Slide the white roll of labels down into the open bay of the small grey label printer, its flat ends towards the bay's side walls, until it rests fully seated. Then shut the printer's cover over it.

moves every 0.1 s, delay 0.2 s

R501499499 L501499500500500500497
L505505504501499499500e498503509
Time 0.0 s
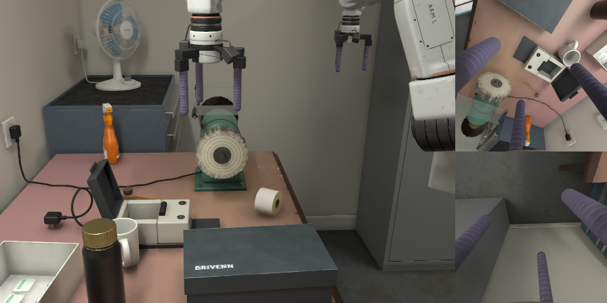C520 R615572670500600500432500427116e656486583 L487562481500600500432500427116e584478479

L510516510503499499492e500504518
L515526516504498498500e500503516
L520535522505496497494e498502509
L523540524506496496500e497503505
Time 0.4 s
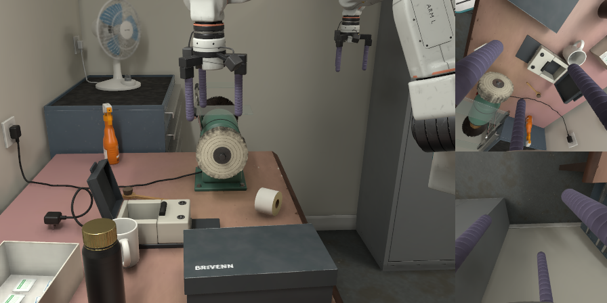C520 R614572670500600500432500427116e656486583 L491569485502600504434504425108e585479484

L523540525507496496495e494504504
L523540525507496496500e492504504
R501499500 L523540525507497496495e489504503
L523541525507497495500e486505502
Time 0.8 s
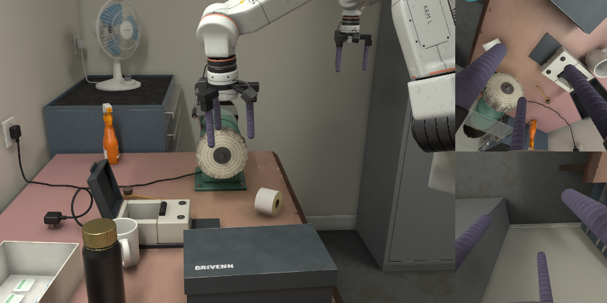C520 R615572670500600500432500426116e656486583 L501588496508599513439515422097e584480486

L522541525507496495500e483507502
L522540525507496496500
L523540524506496496500
L523539524506496495500
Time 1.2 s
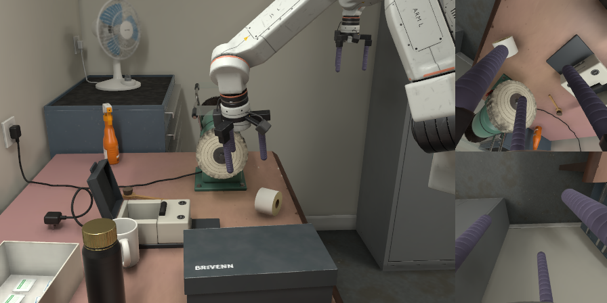C520 R615572670500600500432500426116e656486583 L511607508514596524445528421092e577482486

L523539524506496495497e473513500
L519533521506497496500e475513501
L514524516505498498497
L508514509503499499500
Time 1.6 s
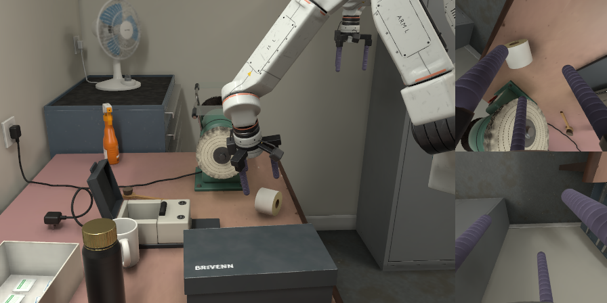C520 R614572670500600500432500427116e656486583 L520624518520592532452538421089e567487486

L504505502
L502499500
hold
hold
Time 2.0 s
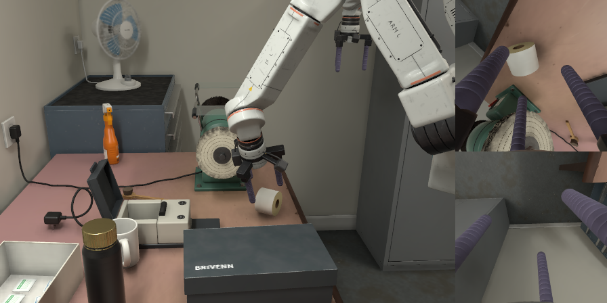C520 R615572670500600500432500426116e656486583 L522628521521591535453541422089e564489486

hold
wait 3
L501498499
hold
hold
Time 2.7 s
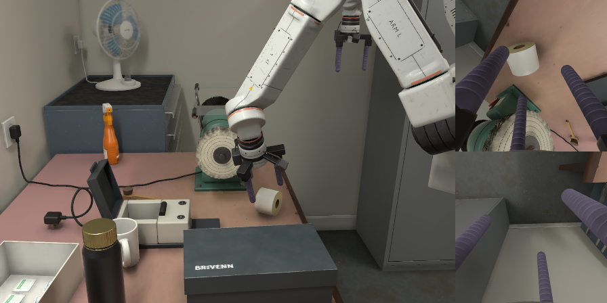C520 R615572670500600500432500426116e656486583 L522628521521591535453541422089e564488485

L501501500
L503510504
L505519508500499500500
L506522509
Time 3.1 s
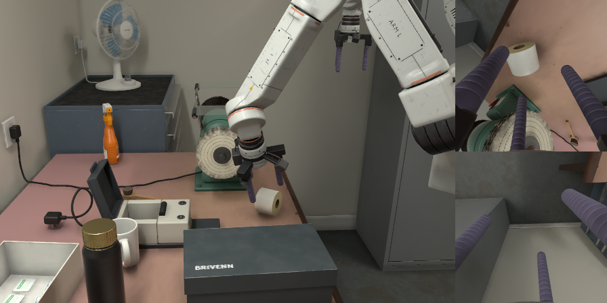C520 R615572670500600500432500426116e656486583 L523630522521591535453541422089e563489486

L506522509
L506521508e486514509
L505517506
L503509503
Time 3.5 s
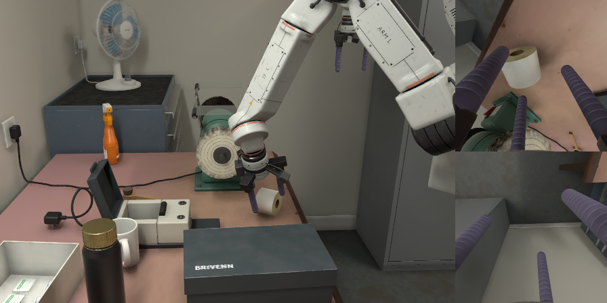C520 R614572670500600500432500426116e656486583 L525640526521591535454541421089e556495489

hold
hold
L501498499500500500460
L501499500500500500460
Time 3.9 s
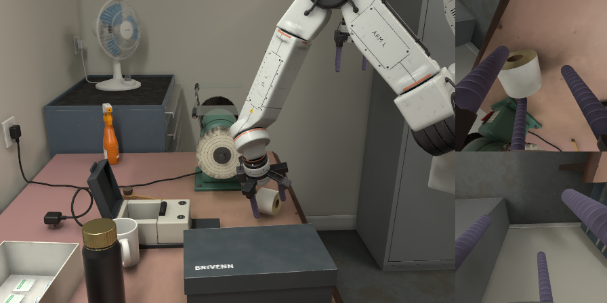C520 R615572670500600500432500426116e656486583 L526643527521591535454541421089e555496489

L500499500500500500460
L501499499500500500460
L501499499500500500460
L501499499500500500460
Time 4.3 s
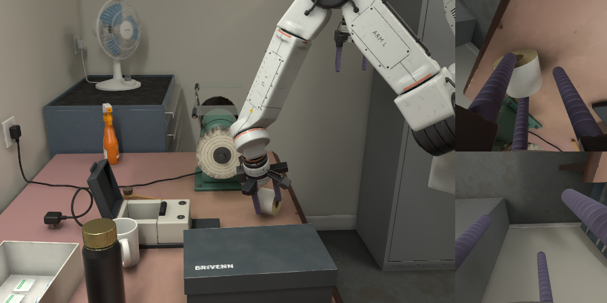C520 R615572670500600500432500426116e656486583 L526643527521591535454541421064e555496489

L501499500500500500460
hold
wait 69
L492490494501503504500
L482481489501507509500
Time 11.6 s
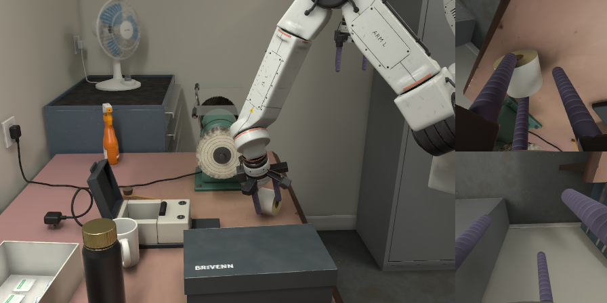C520 R615572670500600500432500426116e656486583 L526643527521591535454541421063e555496489

L473473485500509511500
L464470483499511513500e515489498
L458471483498513513500e511493502
L456473483497513512500e506497503
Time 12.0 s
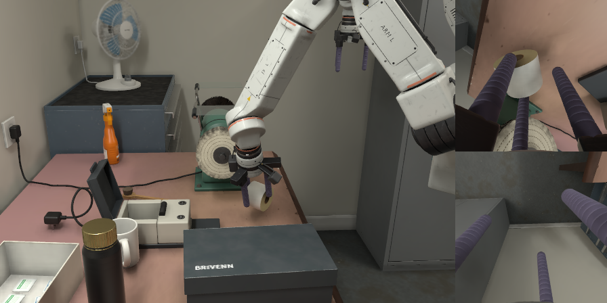C520 R615572670500600500432500426116e656486583 L514632521510594533437532429063e561491486

L454475483495513513500
L453477483494514513500
L453478483493514513500
L453479484492514513500
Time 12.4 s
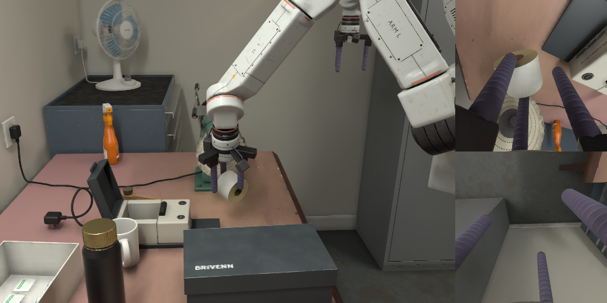C520 R614572670500600500432500426116e656486583 L493621513498597526419514443063e563490486

L452479486491514513500e494509514
L450480487490515512500e492512517
L449483487488515512500e488515515
L448488487488514513500e485517514
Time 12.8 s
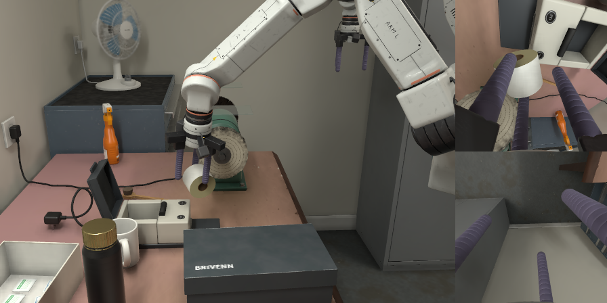C520 R615572670500600500432500426116e656486583 L470613507485598514408491463063e560493491

L448497487488514513500
L451505488488514513500
L462510490491511510500
L476511493494507507500
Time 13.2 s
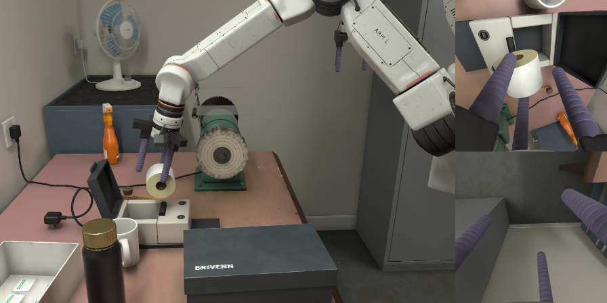C520 R614572670500600500432500426116e656486583 L447611502469595501406469488063e553501495

L489506496497504504500
L499501500
hold
hold
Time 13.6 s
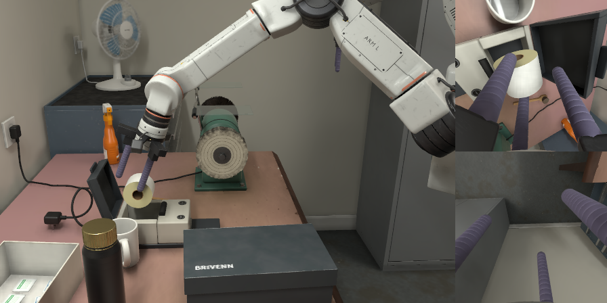C520 R614572670500600500432500426116e656486583 L440615500463593499407463497063e549505496

hold
hold
hold
hold
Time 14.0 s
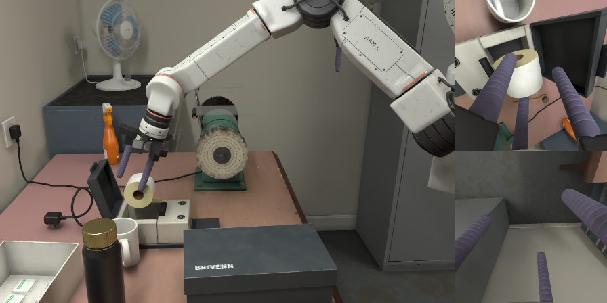C520 R614572670500600500432500426116e656486583 L440615500463593499407463497063e549505496

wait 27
L501499499
L502507500
L502516501
L502522501500500501500
L502524500
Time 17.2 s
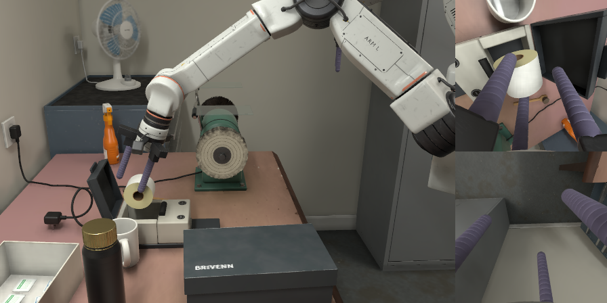C520 R615572670500600500432500426116e656486583 L440618500463593499407463496063e548507496

L503525499
L502523500
L501517500e492514505
L501511500e494511505
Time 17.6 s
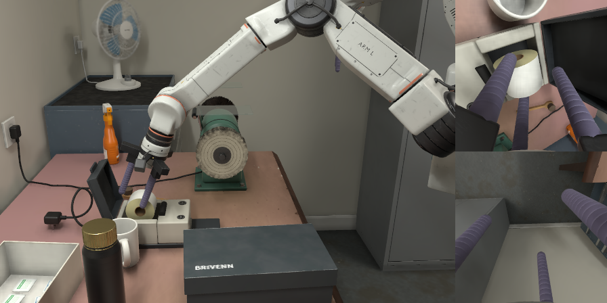C520 R614572670500600500432500426116e656486583 L441629500463593499407462496063e544512497

L502508500e495509503
L502506500500500500510e496507502
L501503500500500500503e497506502
Le498504502
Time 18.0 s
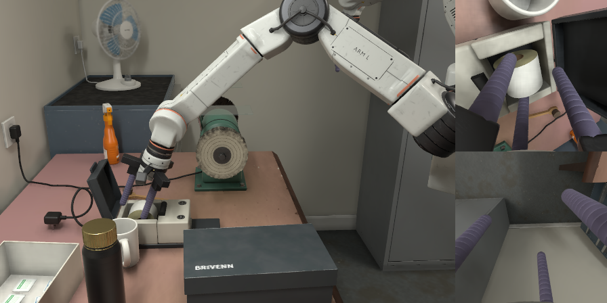C520 R614572670500600500432500426116e656486583 L441635500462593499407462496063e542515498

hold
L501500499
hold
hold
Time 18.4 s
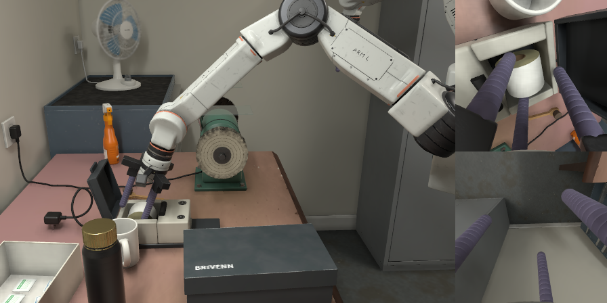C520 R614572670500600500432500426116e656486583 L441636500463593499407463497066e542515498

hold
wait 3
L502498500
hold
hold
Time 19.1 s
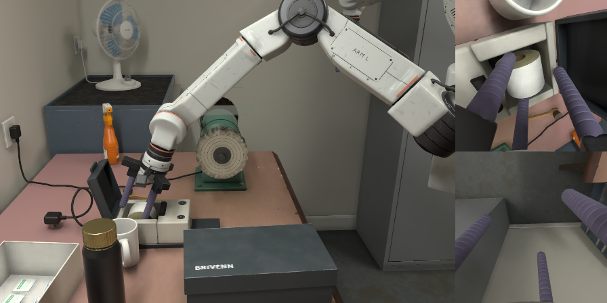C520 R614572670500600500432500427116e656486583 L441636500463593499407462496067e542515498

hold
L504490500
L508480500
L509468500
L507461500500500500540
